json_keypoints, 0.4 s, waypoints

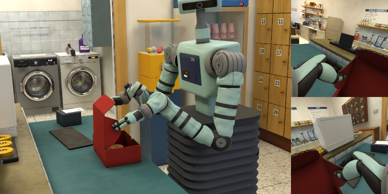R 486 -124 173, 70 50 -51, 58 -81 0, 0, tips 11 37 103, 13 47 106, 5 38 53. L 486 111 171, 70 -50 -51, -58 -82 0, 0, tips 14 -34 104, 19 -46 106, 3 -44 106. Base. Camera 874 1444 588, -35 -91 -21, -93 37 -2
{"right": {"points": [401.8, -184.5, 233.9, 480.1, -116.0, 173.3, 491.8, -132.2, 173.3], "thumb": [11.5, 36.6, 102.7], "index": [13.4, 46.7, 106.3], "middle": [5.4, 38.0, 52.7]}, "left": {"points": [402.1, 170.3, 231.9, 480.5, 102.5, 170.6, 492.1, 118.8, 170.6], "thumb": [14.0, -34.2, 103.9], "index": [19.0, -46.2, 105.5], "middle": [3.1, -44.4, 106.0]}, "base": [0.0, 0.0, 0.000]}

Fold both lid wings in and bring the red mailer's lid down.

{"right": {"points": [364.0, -149.0, 208.4, 458.8, -95.6, 156.8, 467.0, -113.9, 156.9], "thumb": [14.7, 52.2, 95.4], "index": [18.0, 23.5, 95.7], "middle": [5.4, 37.9, 52.5]}, "left": {"points": [364.4, 136.0, 206.9, 458.8, 82.1, 155.0, 467.0, 100.4, 155.0], "thumb": [13.1, -53.1, 95.9], "index": [16.7, -31.7, 99.0], "middle": [3.8, -37.1, 102.8]}}
